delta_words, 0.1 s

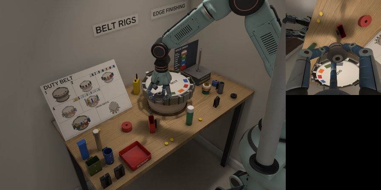R 60 631 845, 0 100 0, -62 0 78, 46, tips 0 -22 146, 31 18 146, -30 18 146. Camera 832, -3 59 81, 100 4 0

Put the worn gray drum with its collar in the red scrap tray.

R left 27 down 10 near 42 tipaway 0 close 15t500503499i479495494m520495493
